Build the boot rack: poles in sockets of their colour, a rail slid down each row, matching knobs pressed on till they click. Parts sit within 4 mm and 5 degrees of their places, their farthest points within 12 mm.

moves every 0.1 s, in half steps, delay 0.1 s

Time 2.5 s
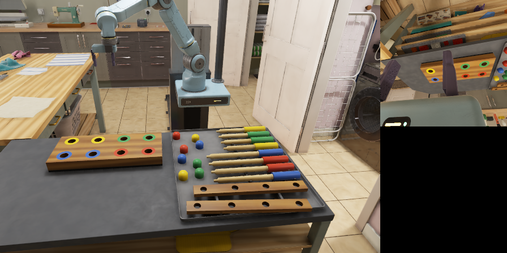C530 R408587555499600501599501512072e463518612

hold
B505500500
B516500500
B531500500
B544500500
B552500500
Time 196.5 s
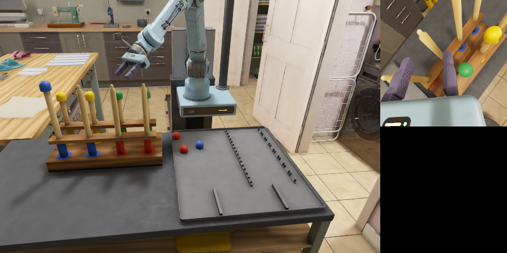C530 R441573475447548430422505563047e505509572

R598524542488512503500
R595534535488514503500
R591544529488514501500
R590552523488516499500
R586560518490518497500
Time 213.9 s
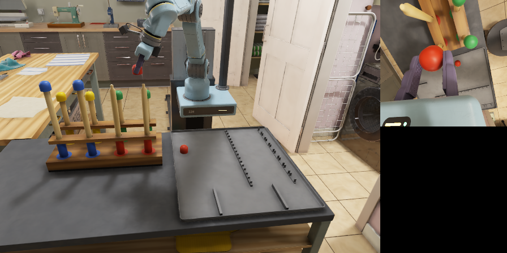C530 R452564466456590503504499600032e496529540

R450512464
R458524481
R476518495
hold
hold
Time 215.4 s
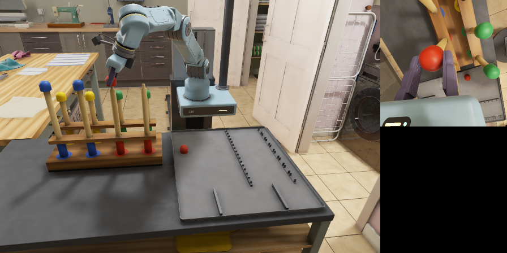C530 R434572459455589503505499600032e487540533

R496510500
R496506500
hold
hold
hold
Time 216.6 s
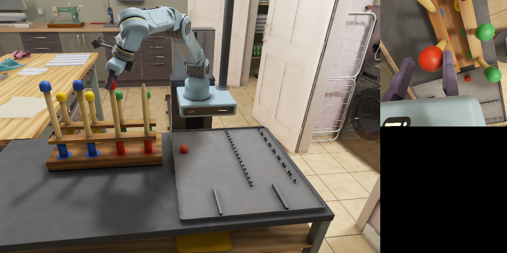C530 R434574460455589503504499600047e487539533

R500470502
R498464514
R496472532
R496486538
R496500532
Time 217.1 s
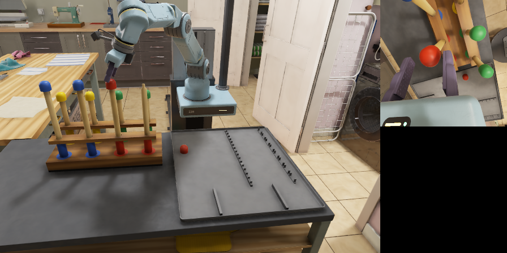C530 R433568464455589503504499600047e487534538

R498510520
R499512508
R500502500
R500490498
R500484500
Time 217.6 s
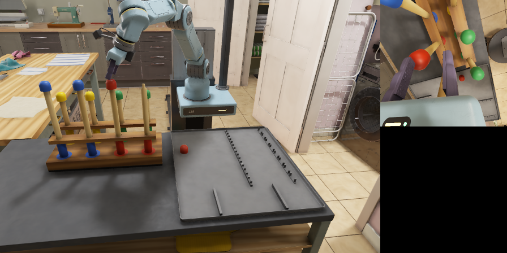C530 R433568468455589502504499600047e488531541

hold
hold
hold
hold
R501490506
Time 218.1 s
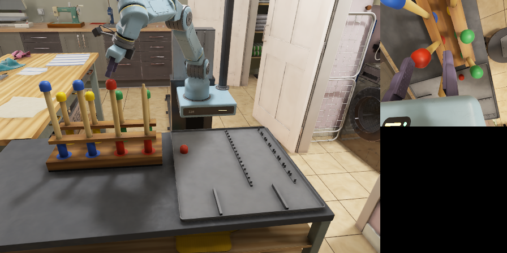C530 R433567468455589503504499600047e488532540

R509486513
R525496523
R543512531
R562524541
R577534551
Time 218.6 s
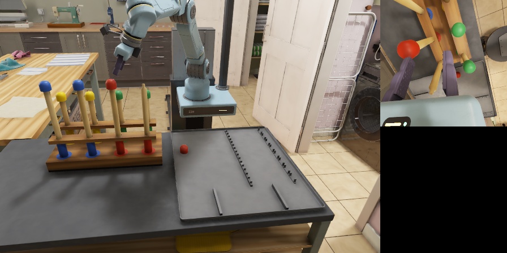C530 R442568475455589503504499600047e494523549

R583544548
R582554542
R577562531500500498500
R574568521
R571578510
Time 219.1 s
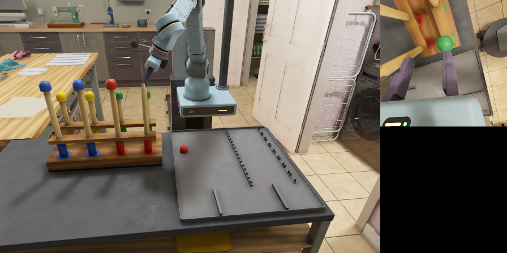C530 R463583484456590502504500600047e503515559

R566582502
R561588495
R556588488
R554590486
R552590484
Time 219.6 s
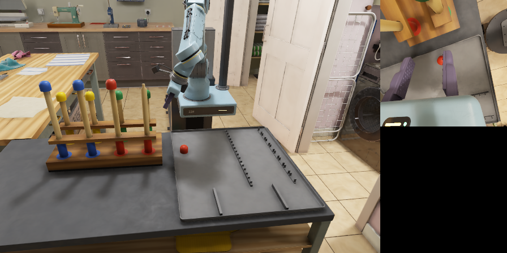C530 R480607483456590502504500600047e509519551

R552592484500498500500
R552590484
R548590485
R540590487
R525576491
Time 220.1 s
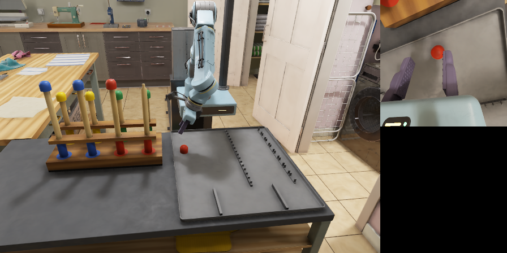C530 R493632478456590502503499600047e515531537

R510554497
R502530500
R500510500
hold
hold
R500518500
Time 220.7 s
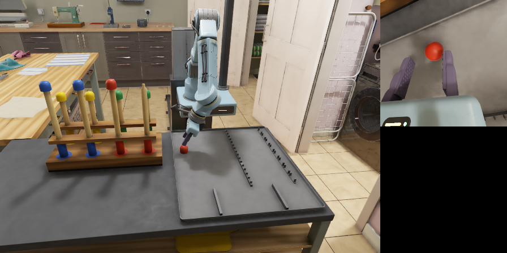C530 R495639478456590502503500600047e517535533

R498534500
R498540496
R501536494
R501532494
R501526494
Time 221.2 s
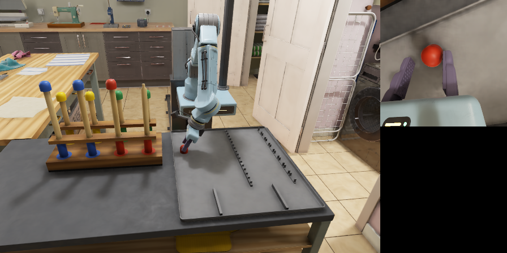C530 R494648477456590502503499600047e517541528

hold
R500504498
hold
R500500500500500500460
R500500500500500500460
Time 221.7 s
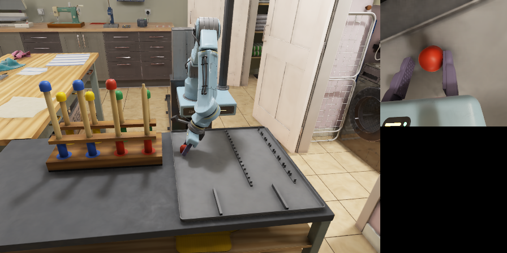C530 R494651476456590502503500600047e518542527

R500500500500500500460
R500500500500500500461
hold
hold
hold
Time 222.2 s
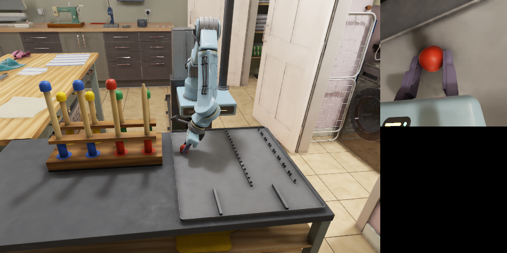C530 R494651476456590502503500600032e518542527

hold
R500472500
R498442500
R493416495
R485402490
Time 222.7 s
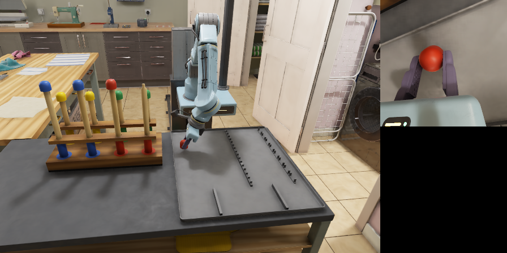C530 R494640476456590501503500600032e516536532

R477398487
R474398483
R472400481500502500500
R472398481
R470398480
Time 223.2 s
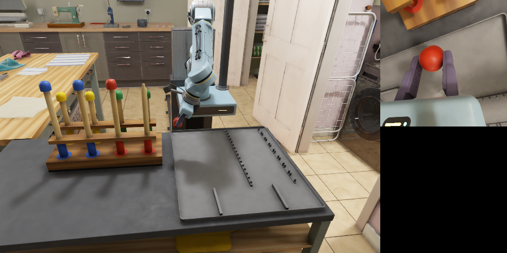C530 R487611471456590502504500600032e512526542

R470400480
R470400480
R470398480
R470400480
R470402480
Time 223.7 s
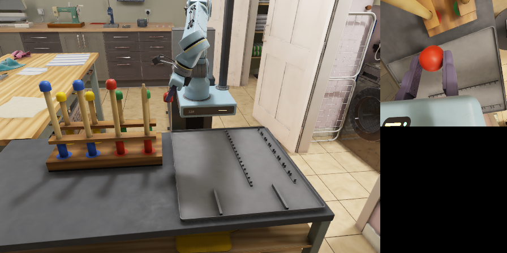C530 R478584466456590502504500600032e509524545

R468402480
R464412480
R459452485
R460494493
R476510497
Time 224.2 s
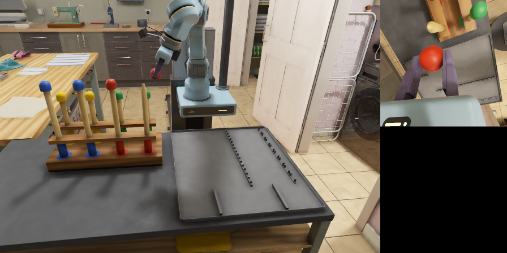C530 R469567463456590502504500600032e505527541

R492504499
hold
hold
R486506500500502500500
R472510501
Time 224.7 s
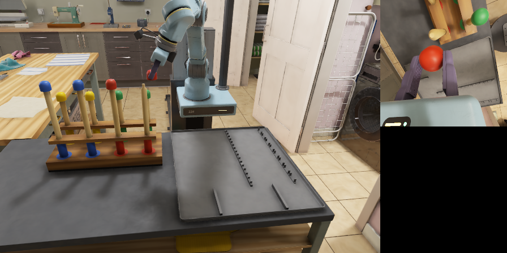C530 R467568463456590502505500600032e504528541

R464512502
R470512502
R480512500
R492512499
R498514500
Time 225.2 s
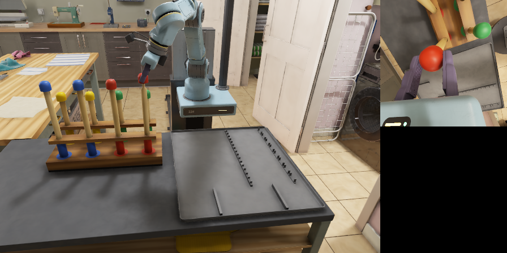C530 R460571463456590503505499600032e501528541

R500512500
R500512498
R498512498
R498508498
hold
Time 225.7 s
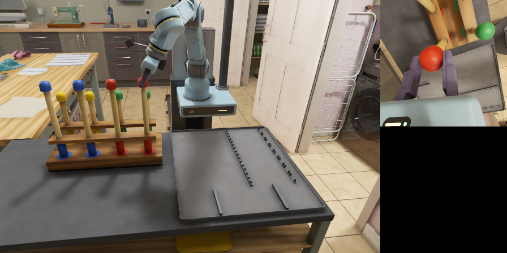C530 R460574462456590503505500600032e501529540

R500500500
hold
R500500500500500500515
hold
R500500502
hold
R500498500
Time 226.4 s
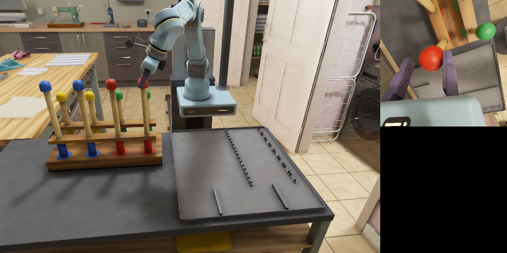C530 R460574463456590503505500600047e501528541

R500484502
R500468502
R497464492
R495474477
R493494475
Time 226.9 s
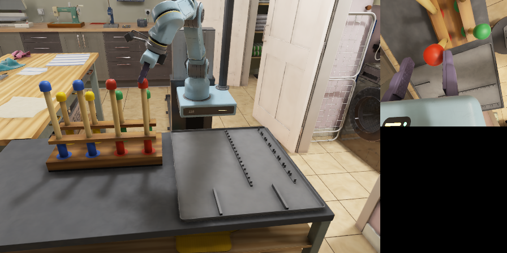C530 R459568461456590502505500600047e500531538

R494506483
R495510491
R498508496
R500496498
R500486500
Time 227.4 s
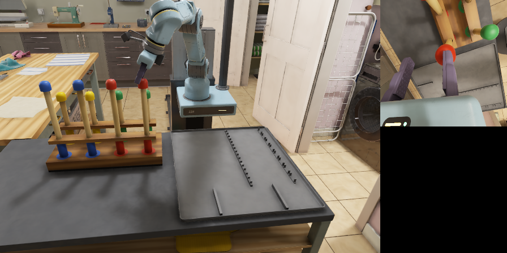C530 R458569458456590503505500600047e500534535

R500486502
hold
hold
R500500498
hold
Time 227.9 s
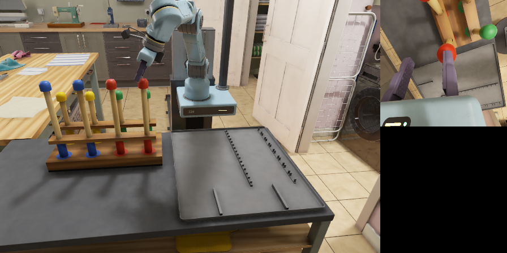C530 R458567458456590503505500600047e500534535

hold
R501490506
R505482513
R512478519
R521478525
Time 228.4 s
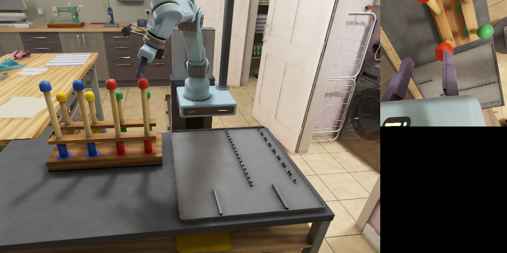C530 R459564461456590503505500600047e501531537

R536470538
R549462550
R552458554
R549462550
R534472536
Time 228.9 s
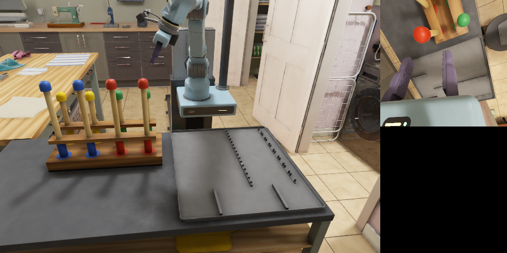C530 R471554473456590502505500600047e507520551

R520482522
R509494509
hold
hold
hold
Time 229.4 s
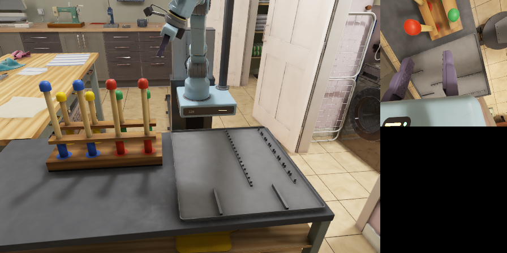C530 R474552476456590503505500600047e509518554

hold
hold
hold
hold
hold
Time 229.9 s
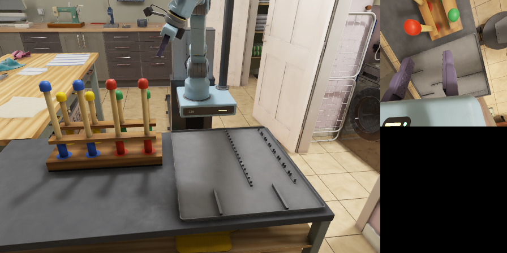C530 R474552476456590503505500600047e509518554

hold
hold
hold
hold
hold
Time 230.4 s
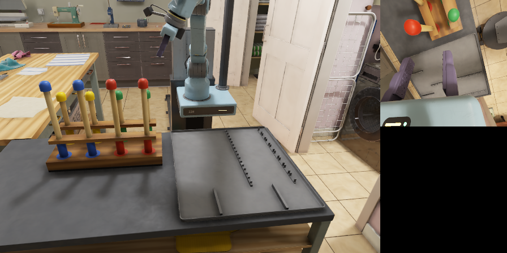C530 R474552476456590503505500600047e509518554

done
